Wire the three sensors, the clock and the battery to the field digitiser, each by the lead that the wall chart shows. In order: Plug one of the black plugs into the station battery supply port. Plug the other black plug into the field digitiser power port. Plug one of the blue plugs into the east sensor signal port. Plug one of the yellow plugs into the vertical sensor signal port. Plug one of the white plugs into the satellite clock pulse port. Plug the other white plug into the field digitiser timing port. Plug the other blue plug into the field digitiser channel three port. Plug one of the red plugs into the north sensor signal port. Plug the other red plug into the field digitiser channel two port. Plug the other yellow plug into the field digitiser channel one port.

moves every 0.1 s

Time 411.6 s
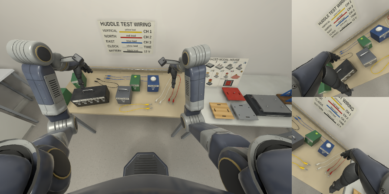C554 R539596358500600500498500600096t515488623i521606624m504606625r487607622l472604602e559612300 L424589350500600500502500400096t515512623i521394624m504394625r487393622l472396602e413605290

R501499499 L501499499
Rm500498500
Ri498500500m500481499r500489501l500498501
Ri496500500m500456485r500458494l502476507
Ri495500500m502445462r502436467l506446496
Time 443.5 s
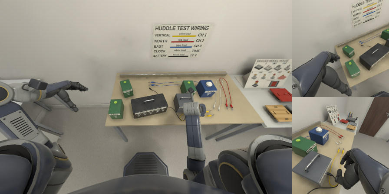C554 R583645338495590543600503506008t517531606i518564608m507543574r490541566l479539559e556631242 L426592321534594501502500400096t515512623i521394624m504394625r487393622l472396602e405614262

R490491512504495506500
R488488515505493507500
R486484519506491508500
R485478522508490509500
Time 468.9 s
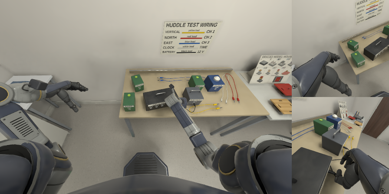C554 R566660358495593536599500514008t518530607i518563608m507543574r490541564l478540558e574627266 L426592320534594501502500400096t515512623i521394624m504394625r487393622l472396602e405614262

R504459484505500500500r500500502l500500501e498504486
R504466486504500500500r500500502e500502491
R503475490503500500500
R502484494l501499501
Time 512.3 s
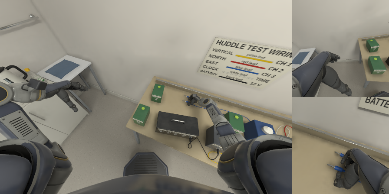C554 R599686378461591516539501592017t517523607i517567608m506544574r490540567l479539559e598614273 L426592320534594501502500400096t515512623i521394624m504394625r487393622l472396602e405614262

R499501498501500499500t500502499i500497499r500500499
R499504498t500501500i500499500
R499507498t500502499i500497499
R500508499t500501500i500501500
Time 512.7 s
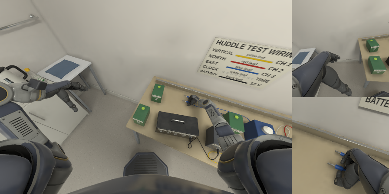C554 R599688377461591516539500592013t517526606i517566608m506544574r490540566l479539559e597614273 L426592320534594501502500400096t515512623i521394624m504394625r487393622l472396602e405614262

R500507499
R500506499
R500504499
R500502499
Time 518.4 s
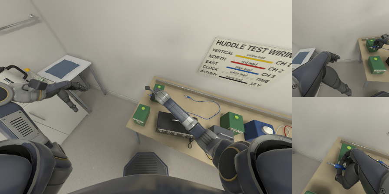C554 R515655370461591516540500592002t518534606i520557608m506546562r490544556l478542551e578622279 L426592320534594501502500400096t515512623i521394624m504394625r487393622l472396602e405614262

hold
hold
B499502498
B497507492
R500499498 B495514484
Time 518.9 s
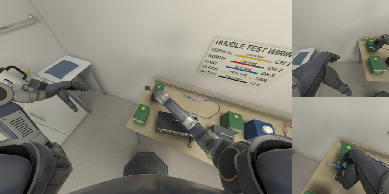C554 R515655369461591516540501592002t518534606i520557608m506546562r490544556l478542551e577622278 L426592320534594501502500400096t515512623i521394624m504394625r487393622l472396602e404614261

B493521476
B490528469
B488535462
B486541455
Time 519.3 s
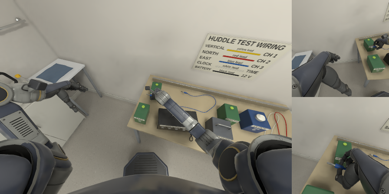C554 R515655369461591516539501592002t518534606i520557608m506546562r490544556l478542551e577622278 L426592320534594501502500400096t515512623i521394624m504394625r487393622l472396602e404614262

B484547448
B483551442
B483555438
B482559435
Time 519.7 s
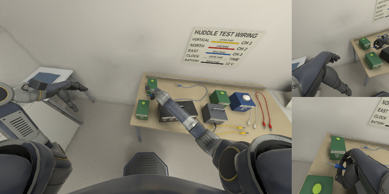C554 R515655370461590516539500592002t518534606i520557608m506546562r490544556l478542551e577622279 L426592321534594501502500400096t515512623i521394624m504394625r487393622l472396602e405614262

B480562432
B480564430
B480565429
B480564429
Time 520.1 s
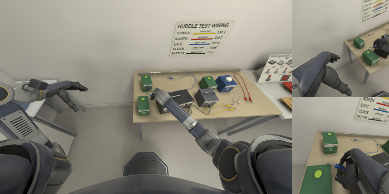C554 R515655370461591517539500592002t518534606i520557608m506546562r490544556l478542551e577622279 L426592321534594501502500400096t515512623i521394624m504394625r487393622l472396602e405614262

B480563429
B481562431
B482559435
B483556439
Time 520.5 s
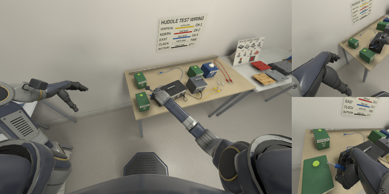C554 R515655370461591516539500592002t518534606i520557608m506546562r490544556l478542551e578622279 L426592321534594501502500400096t515512623i521394624m504394625r487393622l472396602e405614263

B483552443
B484546448
B486541454
B488535461
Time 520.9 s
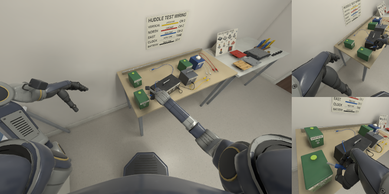C554 R515655370461591516540500592002t518534606i520557608m506546562r490544556l478542551e578622279 L426592321534594501502500400096t515512623i521394624m504394625r487393622l472396602e406614263

B490528468
B493521476
B495515484
B497507492
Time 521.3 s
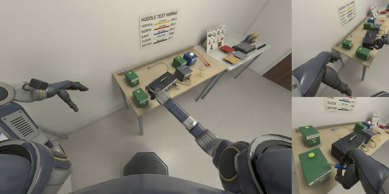C554 R516655370461591516540500592002t518534606i520557608m506546562r490544556l478542551e579622279 L427592321534594501502500400096t515512623i521394624m504394625r487393622l472396602e406614262

hold
hold
hold
hold
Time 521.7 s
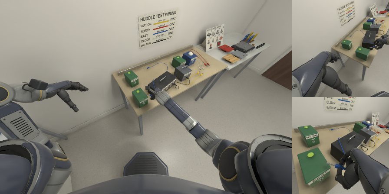C554 R515655369461591516540501592002t518534606i520557608m506546562r490544556l478542551e577622278 L426592320534594501501500400096t515512623i521394624m504394625r487393622l472396602e405614262

Rt502509495i500492496
hold
hold
hold
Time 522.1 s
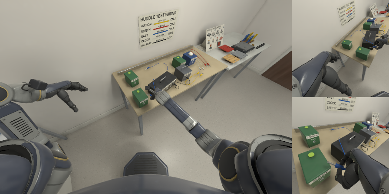C554 R515655369461591516539500592002t519534606i518557608m506546562r490544556l478542551e578622279 L426592320534594501502500400096t515512623i521394624m504394625r487393622l472396602e405614262

R502500498500501500500
R502501493500504500500
R502504487500508500500
R502508480500513500500
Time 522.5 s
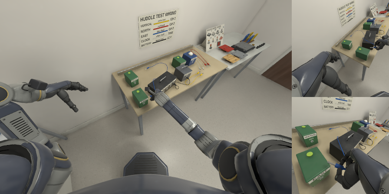C554 R516656367462591519545501589002t519534606i518557608m506546562r490544556l478542551e576624275 L426592320534594501502500400096t515512623i521394624m504394625r487393622l472396602e405614262

R502513474501518500500
R500521468501522500500t501511495i502491495
R496529467500524500500t501512494i502489494
R493532472500522500500t502514492i503487492e488502499
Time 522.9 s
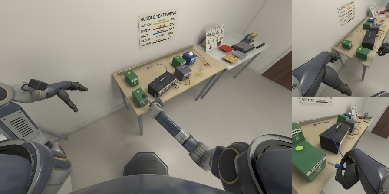C554 R516664356468590529568500574002t519534606i519557608m506546562r490544556l478542551e568629265 L426592320534594501502500400096t515512623i521394624m504394625r487393622l472396602e405614262

R491530480500517500500t502513493i503488493
R493522487500511500500t501508496i501492496
R496514491500507500500t499509496i502491495
R499507494499504500500
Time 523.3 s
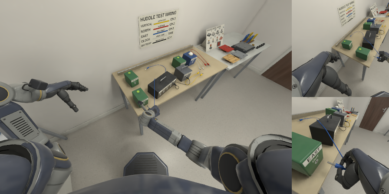C554 R512676348477590536583500555002t519534606i518557608m506546562r490544556l478542551e565628268 L426592321534594501502500400096t515512623i521394624m504394625r487393622l472396602e405614262

hold
hold
hold
R497503505500502500500
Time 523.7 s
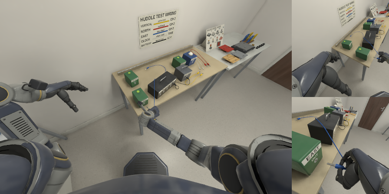C554 R512676348477591535584500554002t517534606i519557608m506546562r490544556l478542551e565628269 L426592321534594501502500400096t515512623i521394624m504394625r487393622l472396602e405614262

R494507510500505500500
R491509513499506499500
R490509515499506499500
R492506512499505500500t502510495i502490495
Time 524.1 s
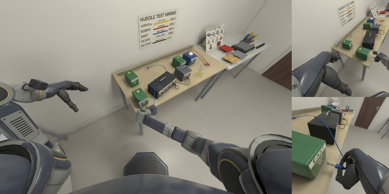C554 R509680354481591536588499547002t517534606i519557608m506546562r490544556l478542551e559624281 L426592321534594501502500400096t515512623i521394624m504394625r487393622l472396602e405614262

R494502508t502512494i502488494
Rt501511495i501489494
R501499500t501509495i499491495
hold
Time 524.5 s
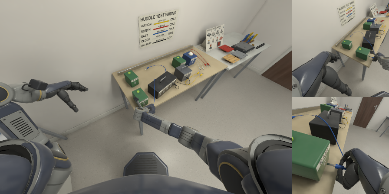C554 R507681356482591536589500545002t517534607i518556608m506546562r490544556l478542551e557623284 L426592320534594501502500400096t515512623i521394624m504394625r487393622l472396602e405614262

hold
R500499500
R500499501
R500499501
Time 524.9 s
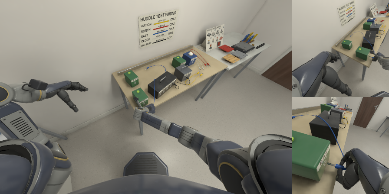C554 R507681357482591536589500545002t517534607i518556608m506546562r490544556l478542551e557623284 L426592320534594501502500400096t515512623i521394624m504394625r487393622l472396602e405614262

R499500501
R499500502
R499499503
R498499503
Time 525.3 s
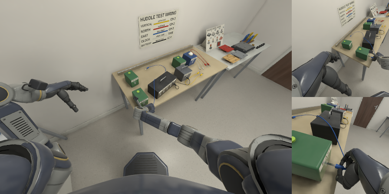C554 R506681358482591536589500545002t517534607i518556608m506546562r490544556l478542551e556622286 L426592320534594501502500400096t515512623i521394624m504394625r487393622l472396602e405614262

R498499503
hold
R501499500
hold
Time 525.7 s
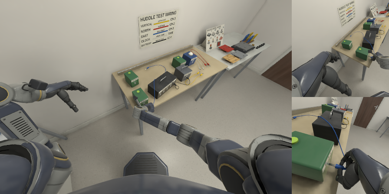C554 R505681359482591536589500545002t517534607i518556608m506546562r490544556l478542551e555622287 L426592320534594501502500400096t515512623i521394624m504394625r487393622l472396602e406614262

hold
R498499503
R495499506
R495498507
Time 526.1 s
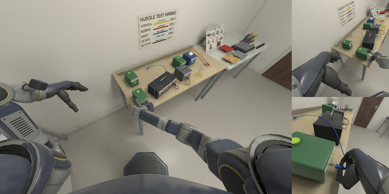C554 R504681360482592536589500545002t516534606i518557608m506546562r490544556l478542551e554621288 L426592320534594501502500400096t515512623i521394624m504394625r487393622l472396602e405614262

R495498507t502511494i502489494
R496499506t503513493i503487493
R495498506t503515492i503486491
R494498507t504516491i503484490
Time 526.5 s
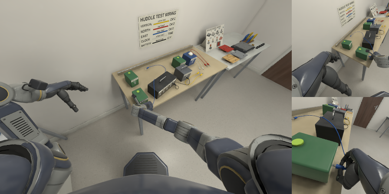C554 R502681362482592536589500545002t515534606i518557608m506546562r490544556l478542551e551619291 L426592321534594501502500400096t515512623i521394624m504394625r487393622l472396602e405614262

R494498509t505518490i504483489
R494498509t505519489i504482488
R493498508
R495498506
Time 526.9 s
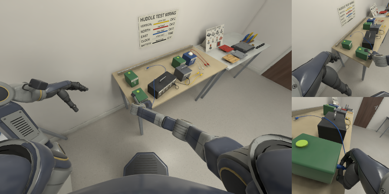C554 R501681365482592536589500545002t515534606i519557608m506546562r490544556l478542551e549618292 L426592321534594501502500400096t515512623i521394624m504394625r487393622l472396602e405614262

hold
hold
hold
R500499500
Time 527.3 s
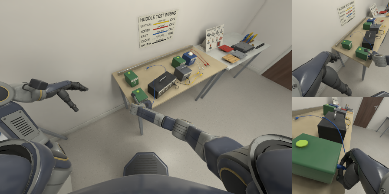C554 R501681365482592536589500545002t515535606i518557608m506546562r490544556l478542551e549618293 L426592321534594501502500400096t515512623i521394624m504394625r487393622l472396602e405614263

R503499497
R503500496
hold
hold
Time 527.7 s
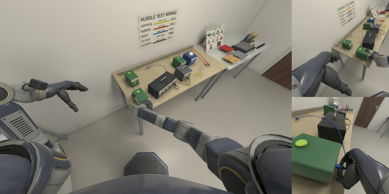C554 R502681363482591536589500545002t517534606i519556608m506546562r490544556l478542551e551619290 L426593320534594501502500400096t515512623i521394624m504394625r487393622l472396602e406614262

R502499498t503517490i503484490
Rt502513493i502488493
R501499499t501505498i501495498
R500499501t499499500i498500500
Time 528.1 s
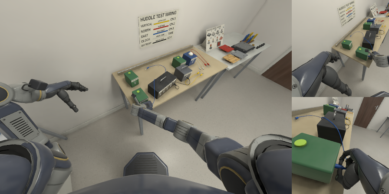C554 R502681363482591536589500545002t518534607i523557609m506546562r490544556l478542551e551619290 L426592320534594501502500400096t515512623i521394624m504394625r487393622l472396602e406614262

Rt499498500i496502499
Rt499497499i498503499
Rt500496499i499504499
R501499499t501495501i499506500m500499505r500498504l501498503
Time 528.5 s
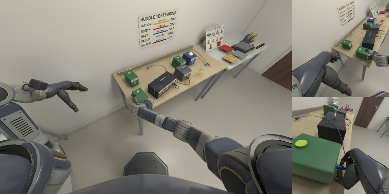C554 R502681364482591536589500545007t516530606i518560608m506546562r490544556l478542551e551619291 L426592320534594501502500400096t515512623i521394624m504394625r487393622l472396602e406614262

R501493499t501498500m500499506r500497506l501497505
R501487498t501501500i500502500m500498508r500496505l500499503
R502484497m500499507r500499505l500499505e506499503
R503482496r500500504
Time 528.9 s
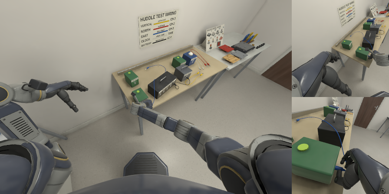C554 R502676363481591536589500545010t517529606i518564608m506543571r490540562l478540555e552619291 L426592320534594501502500400096t515512623i521394624m504394625r487393622l472396602e405614262

R505475494l501499504
R507469491501500500500m500500502r500500502
R509461487r500500502
R510456485r500500501l500500501
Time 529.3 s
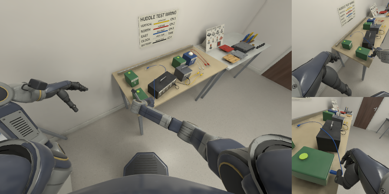C554 R504665361481591537589500546009t518530606i518564608m506543574r490540565l479539559e557620289 L426592320534594501502500400096t515512623i521394624m504394625r487393622l472396602e405614262

R509459486501500501500e509500499
R508466488
R506475492
R504484495
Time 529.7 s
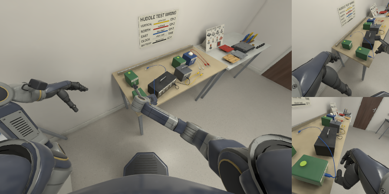C554 R507647355480591538589500546009t518530606i518564608m506543574r490540566l478539560e560621288 L426592320534594501502500400096t515512623i521394624m504394625r487393622l472396602e405614262

R502492497
R501497498
hold
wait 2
Li499500500m500507500r500502500
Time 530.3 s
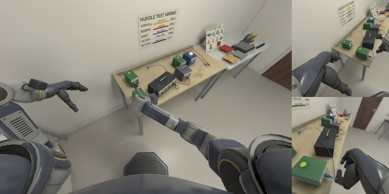C554 R508645354481591538589500546009t518530606i518564608m506543574r490540566l478539560e560620289 L426592320534594501502500400096t515512623i521394624m504394625r487393622l472396602e405614262

Li497500500m500533494r500520501l501508504
Li495500500m501556473r501552487l503537506
Li495500500m502551457r502563458l507561486
Lm502529460r502543447l506555457
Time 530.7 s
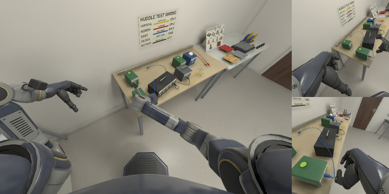C554 R508645354481591538589500546009t518530606i518564608m506543574r490540566l478539560e560620289 L426592320534594501502500400080t515512623i517395624m505440610r488431617l473420609e405614262

Lr502515460l504527453
Lm501503491r501501486l501504471
Lm500500494r500500498l500499493
Lr500500497l501500497
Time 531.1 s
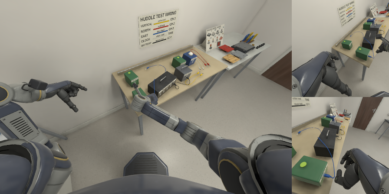C554 R508645354481591538589500546009t518530606i518564608m506543574r490540566l478539560e560620289 L426592320534594501502500400071t515512623i515395624m506457576r490460570l479461561e405614262

hold
Lr500500498 B503497498
Lr500500499 B508493495
B513488493
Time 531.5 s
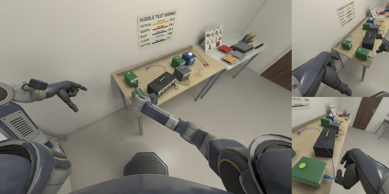C554 R508645355481591538589500546009t518530606i518564608m506543574r490540566l478539560e561620290 L426592321534594501502500400072t515512623i515395624m506456574r490460567l479461560e406614263

R504501502 B518483490
B523479487
B528475484
B532471481
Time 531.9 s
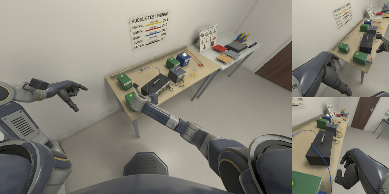C554 R508645355481591538589500545009t518530606i518564608m506543574r490540566l478539560e563620290 L427592321534594501502500400072t515512623i515395624m506456574r490460567l479461559e408614265

B535467479
B539464477
B542461476
B545458474
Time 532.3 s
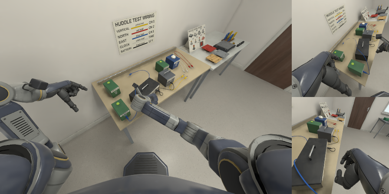C554 R508645355481591538589500546009t518530606i518564608m506543574r490540566l478539560e561620289 L427592321534594501502500400072t515512623i515395624m506456574r490460567l479461559e406614263

B547455472
B549454471
B550453471
B550452470
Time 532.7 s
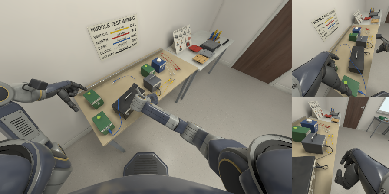C554 R508645355481591538589500546009t518530606i518564608m506543574r490540566l478539560e564620291 L426592321534594501502500400072t515512623i515395624m506456574r490460567l479461559e408614266

B551452470
B551452470
B550452470
B549453471
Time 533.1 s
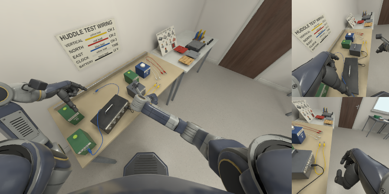C554 R508645354481591538589500546009t518530606i518564608m506543574r490540566l478539560e560620288 L426592320534594501502500400072t515512623i515395624m506456574r490460567l479461559e406614262

B547456472
B545458473
B543460475
B540463477
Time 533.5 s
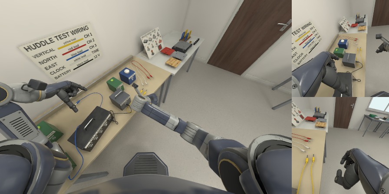C554 R508645354480591538589500546009t518530606i518564608m506543574r490540566l478539560e563620290 L426592320534594501502500400072t515512623i515395624m506456574r490460567l479461559e407614265

B536466479
B532470481
B528474484
B524478486
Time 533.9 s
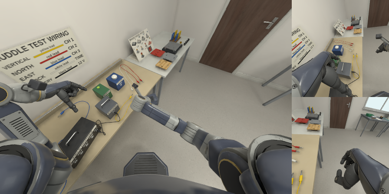C554 R507645354480591537589500546009t518530606i518564608m506543574r490540566l478539560e559620288 L426592320534594500502500400072t515512623i515395624m506456574r490460567l479461559e405614261

B519483489
B514487492
B509492495
B504496497
